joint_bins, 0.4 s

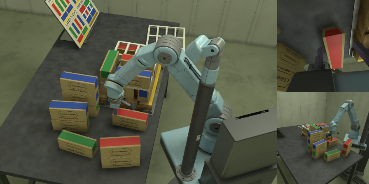R joints -56 34 1 111 -12 42 -11, 325 396 831, 0 -1 -100, 84 -54 0, 72. Torso joints 438. Base. Camera -735 663 2072, 66 -24 -71, -31 -95 3

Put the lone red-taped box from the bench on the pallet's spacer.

129 143 128 131 133 107 134 255 128 128 128 128
